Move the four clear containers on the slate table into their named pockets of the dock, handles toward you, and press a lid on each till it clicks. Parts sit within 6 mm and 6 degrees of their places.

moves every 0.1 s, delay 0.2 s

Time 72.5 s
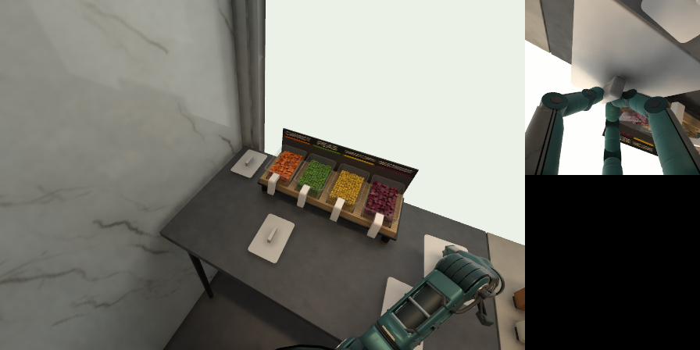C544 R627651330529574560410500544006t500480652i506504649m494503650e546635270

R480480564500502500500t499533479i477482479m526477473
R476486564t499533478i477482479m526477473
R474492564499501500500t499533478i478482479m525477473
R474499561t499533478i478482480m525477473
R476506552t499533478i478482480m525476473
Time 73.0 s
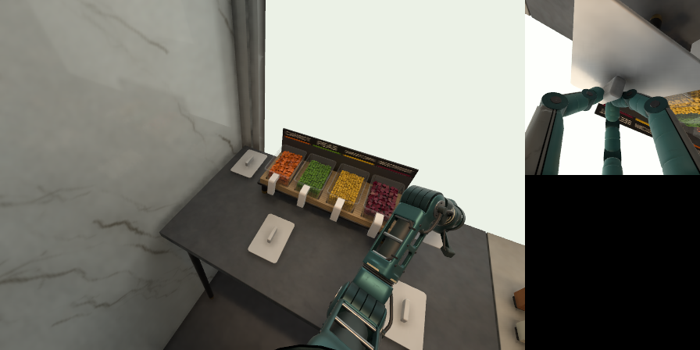C544 R617641362530574559412499547006t500480651i506504649m494503650e546622291

R480512541t499533478i479482480m525476473
R487514527t499533478i479482480m525476473
R493512516t499533479i479482481m525476474
R498507506t499533478i479482481m524476473
Rt499533478i480482481m524476473
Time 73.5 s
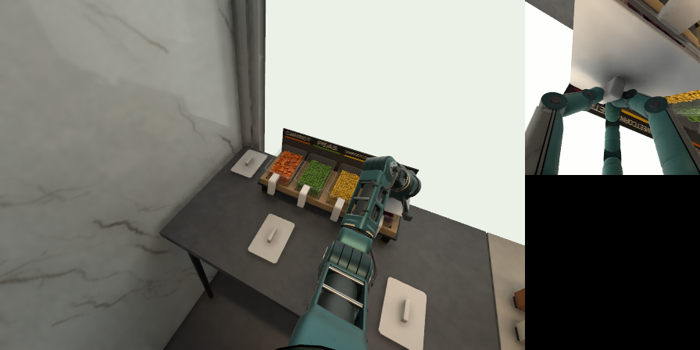C544 R607645384531575559412499547006t500480651i506504649m494503650e542613302

R500500500t499533478i480482481m524476473
Rt499533478i480482482m524475474
Rt499533478i480482482m524475474
Rt499533478i481482482m524475474
R501503501500500501500t499533478i481482483m524475474
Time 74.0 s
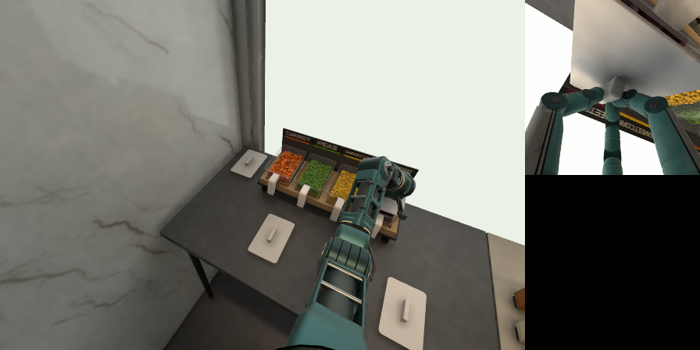C544 R607647386531575559412499547006t500480651i506504649m494503650e542613303

R502506503t499534478i481482483m523475474
R502507503t499534478i481482483m523475474
R501506502t499534478i482482483m523475474
R500507500t499534477i482482483m523474474
R500507500t499534477i482482483m523474474
R499507499t499534477i482482484m523474474
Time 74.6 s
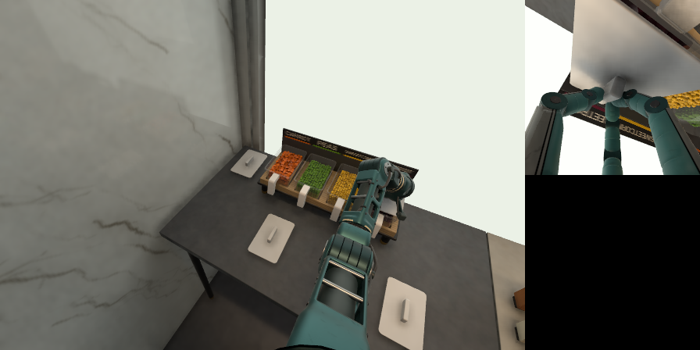C544 R607649387530575559412498547006t500480651i506504649m494503650e542612303

R500507500t499534477i483482484m523474474
R500507500t499534477i483482484m522474474
R500508499t499534477i483482484m522474474
R500508500t499534478i484482485m522474475
Rt499534477i484482485m522474475
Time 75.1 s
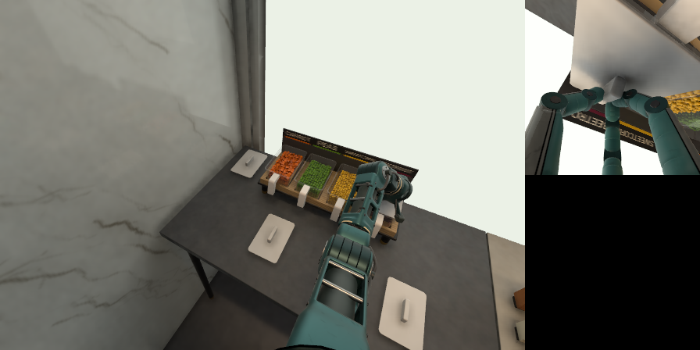C544 R607652387530574560412498547006t500480651i506504649m494503650e543612304

R500505500499500501500t499534477i484482485m522474475
R500502500t499534477i484482485m522474475
Rt499534477i484482485m522474475
Rt499534477i485482485m522474475
Rt499534477i485482485m522474475
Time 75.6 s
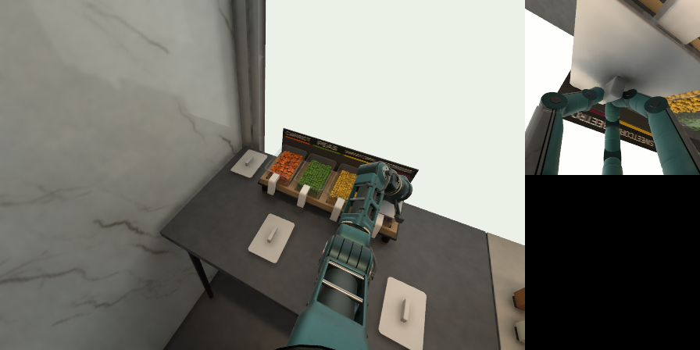C544 R607652387530574560412498547006t500480651i506504649m494503650e542612303

Rt499534477i485482486m522474475
Rt499527484i488486490m520481481
Rt500510496i496495497m506493495
Rt500499500i501500500m499500500
Rt500499500m499501500
Rt500499500i501501500m499501500
Rt500499500i502501500m498501500
Rt500498500i503502500m497501500
Rt500498499i503502500
Rm498501500
Rt500501500m499500500
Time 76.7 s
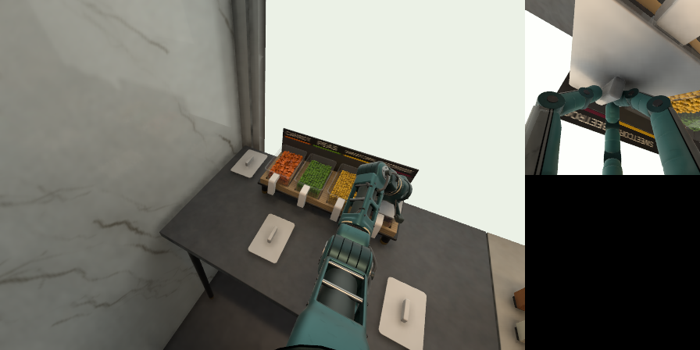C544 R607652387530575559412498547014t500475652i509505650m491505650e542612303

R500498499t500503500
R500492500t500504500
R500485500t500504500i499500500
R501477498502502502500t500504500
R501475494504504504500t500502500
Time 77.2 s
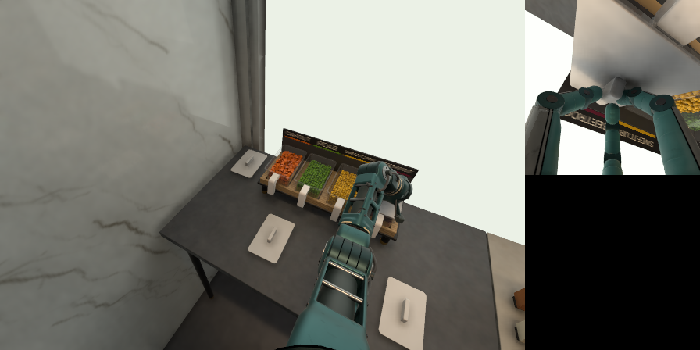C544 R607651386530575559412498547016t500477651i511506650m490506650e542612303

R503480487507509510500t500499500i506504501m494503501
R504488480510513515500t500497501i508505502m491505502
R506495475513517519500i508505502
R506501472515518521500t500498501m495503501
R506505469516520523500
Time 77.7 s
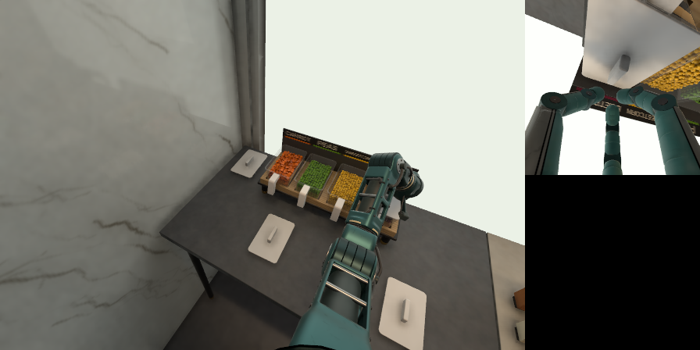C544 R608641381527572564421479558023t500478652i516509651m484509652e546614299

R505507467517522524500i502501501
R505509465517523524500m499501500
R504511464516523524500
R503512465515522525500
R502514465515523525500
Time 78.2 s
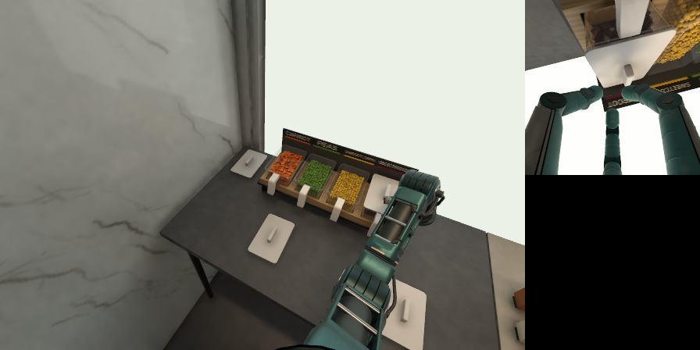C544 R611643366526563573459439568029t500477652i520512652m480511652e549621290

R501515465514524525500
R500516463514524525500
R499516463514525525500
R498517463513525526500
R498516463512525527500
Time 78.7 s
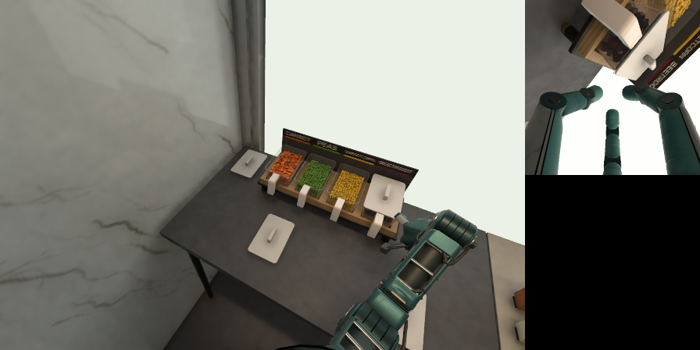C544 R612650348532556577519417553030t500477652i520512653m480512652e550630275

R498516463512526527500
R497517463511526527500
R496517463510525527500
R495517462509525528500
R495517462509525528500
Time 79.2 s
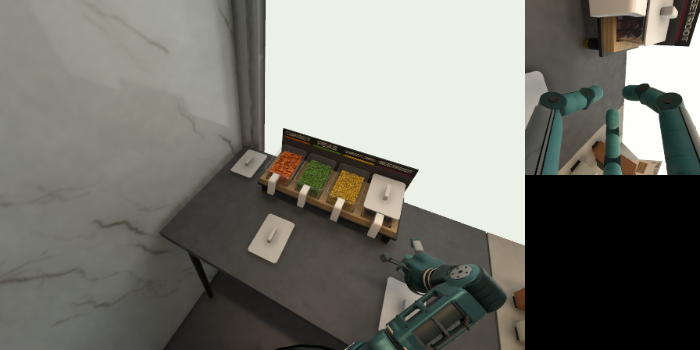C544 R611659329540557572572432514030t500477652i520512653m480512652e546638261

R495519462508525528500
R495520463506523528500
R495521468505520526500
R496521474504516522500
R498520483503511515500
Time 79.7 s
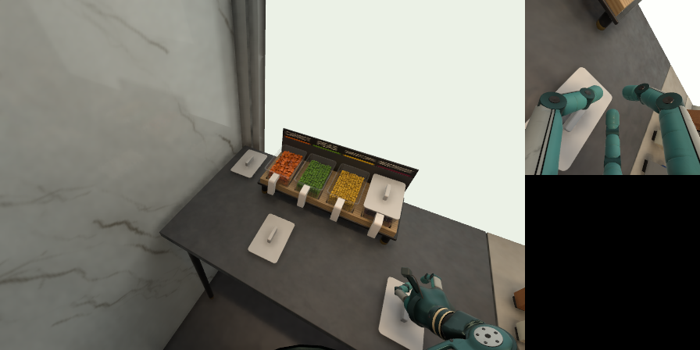C544 R608669307538569562592480466030t500477652i520512653m480512652e540643249

R499517490501507509500
R499510496500504505500
hold
hold
hold
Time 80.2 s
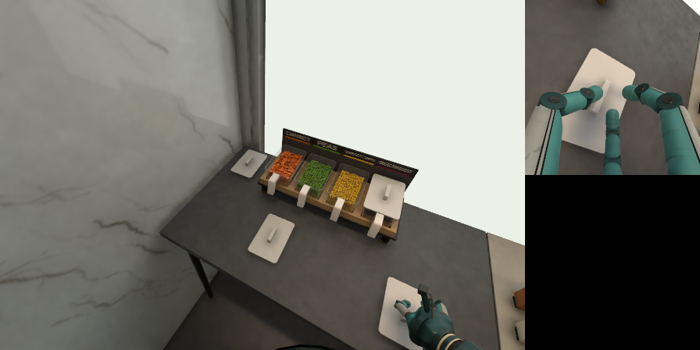C544 R607677301532574559587500451030t500477652i520512653m480512652e539644246

R501504501
R501510502
R502515503
R502517503500500499500
R502518503
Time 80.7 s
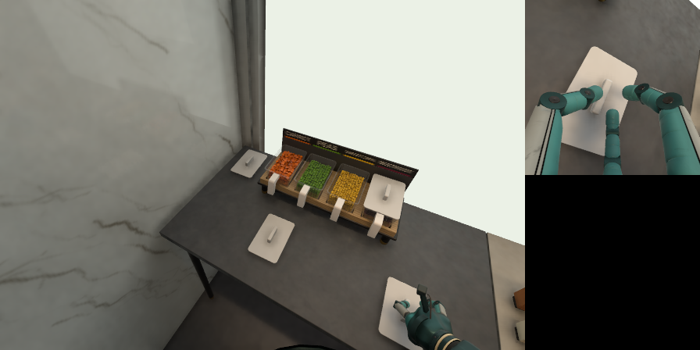C544 R607681301532574559587500451030t500477652i520512653m480512652e539644247

R501518503
R501516503
R501512502
R500507501
R500502500
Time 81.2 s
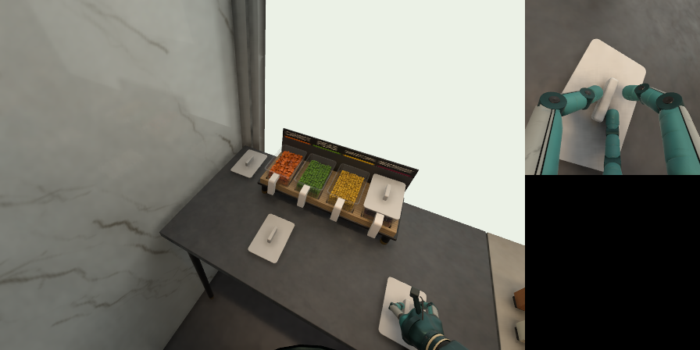C544 R608689303533574559587500451030t500477652i520512653m480512652e540643247

hold
Rt500503500i497499500m502499500
Rt500505500i496497500m503498500
R500501500t500505500
Rt500505500i495497500m504498500
Rt500499500i495497500m504498500
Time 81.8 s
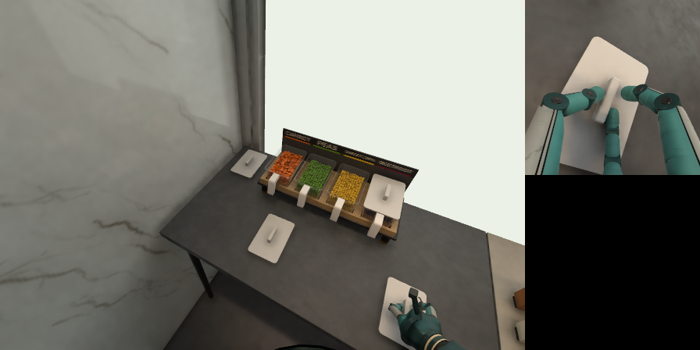C544 R608690303533574559587500451023t500481653i517510653m482510652e540643247

Ri495497500m499500500
Ri495497500
R500501501i495497500
Rt500507498i493496496m507496497
R499502500t500515494i484491489m518490491
R499503500t500521489i476486481m525485484
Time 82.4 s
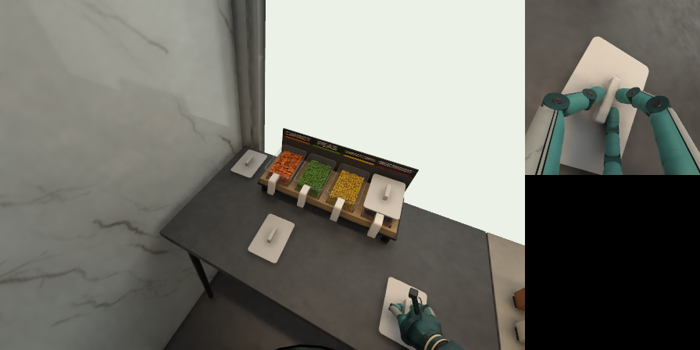C544 R608690303533574559587499451019t500480653i511507654m483510652e540643247

R500504500t500525486i471483476m525486482
Rt500528483i470482474m525486481
R499503500499500501500t500531480i468481471m526485479
Rt500533478i468481469m527485477
Rt500532479i469481470m526485478
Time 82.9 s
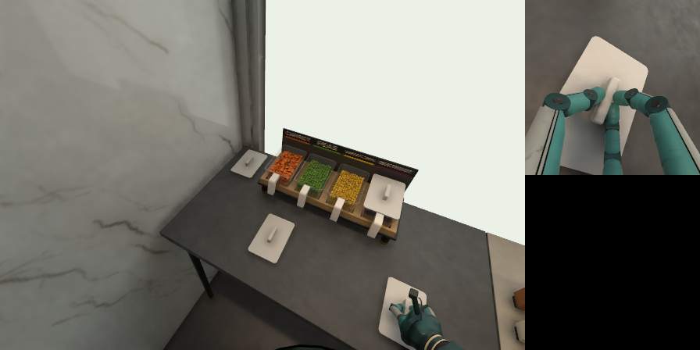C544 R609690303534573559587499451009t500481652i508505651m491505649e540643248

Ri470481471m525485479
Ri470481471
Ri471480471m524485479
Ri471480471m524485479
Ri471480471m524485479
R498502500t501533479i471479471m524485479
R498494500i472479472m524485480
R498483502t501533479i472479472m523484480
R501465509500499500500t501531481i475480475m521486483
R501452517500498500500t501526486i481482483m514489490
R502442526t501528484i479481480m516488488
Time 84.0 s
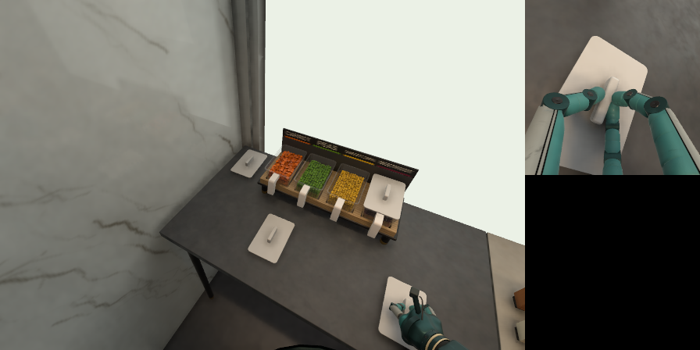C544 R608686303533574558587500451008t500480652i507504650m493504648e540643248

R501439532500498500500t501531481i476479476m519486484
R499439538501498500500t501535477i473478472m522484481
R496442543502498500500t501534478i473477472m522484481
R492449549502497500500t501534478i473477472m521484481
R488456554501496500500t501534478i474477472m521484482
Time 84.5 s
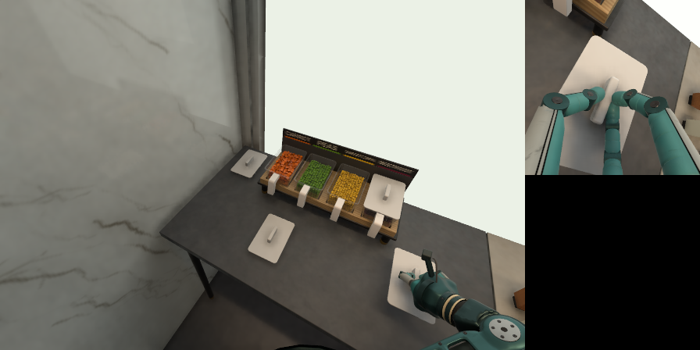C544 R608659316532574559589499454008t500480652i507504650m493504649e547639254

R484466560500497500500t501534478i474477472m521485482
R481474565499497500500t501534478i474477472m520485482
R479483567t501534477i474477472m520485482
R478488567t501534477i474476472m520485483
R477494567500501499500t501534477i474476472m519485483
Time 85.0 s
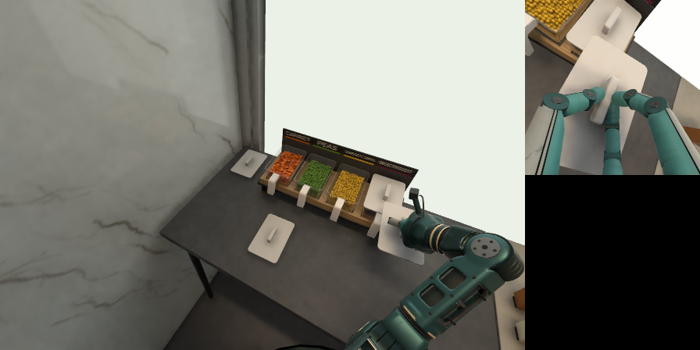C544 R601638349528574561591500459008t500480652i507504650m493504648e554627276

R476499567500502499500t501534477i474476472m519485483
R475506566500504500500t501534478i475476473m519485484
R476513563501505500500t501534477i475476472m518485484
R480519553501505500500t501534477i475475472m518485484
R484523541501505499500t501534478i475475473m518485485
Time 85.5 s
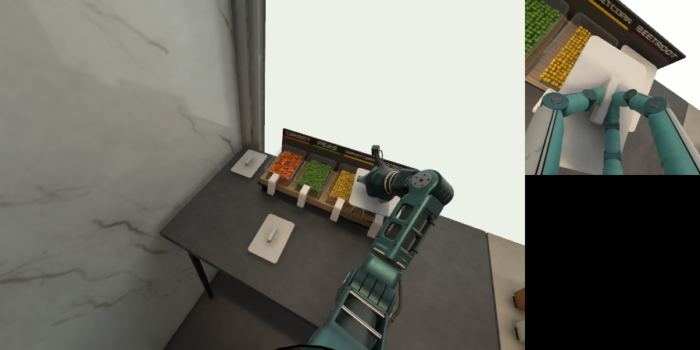C544 R590636380529575559590499456007t500480652i507504650m493504648e550619291

R490521526500504499500t501535477i475475472m517485485
R495517515t501535477i475475472m517485485
R500510505501501500500t501535477i476475472m517485485
Rt501535477i476475473m516485486
R501501499t501535477i476474473m516485486
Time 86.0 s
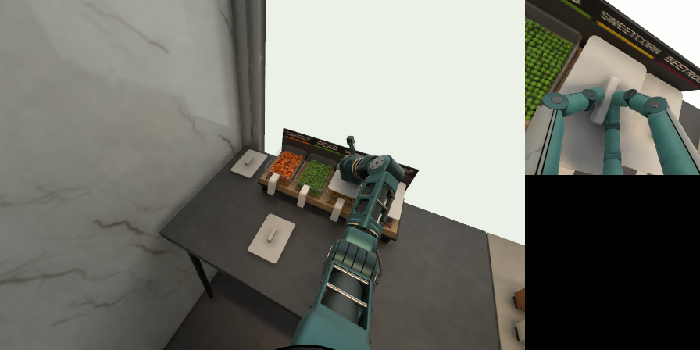C544 R582646399534575557586499450007t500480652i507504650m493504648e544613301

Rt501535477i476474473m516485487
R500501500t501535477i476474473m515485487
R502502501500501499500t501535477i476474473m515485487
R504504502500501498500t501535477i476474473m515485487
R503506502t501535477i477474473m514485488
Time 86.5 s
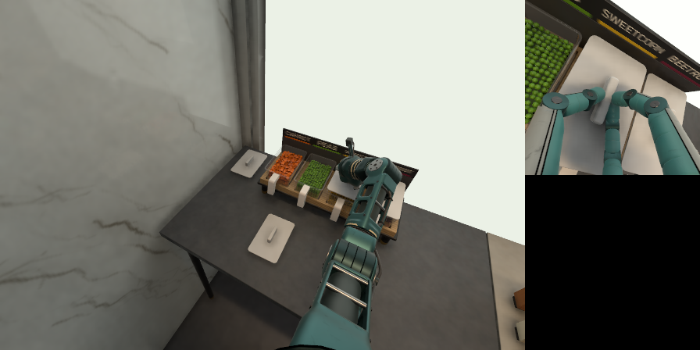C544 R582647399534575557586499450007t500480652i507504650m493504649e544613301

R501507501500500499500t501535477i477473473m514485488
R500507500t501535476i477473473m514485488
R500506500t501535476i477473473m513485488
R500507499t501535476i477473473m513485488
R500507500t501535476i477473473m513485488
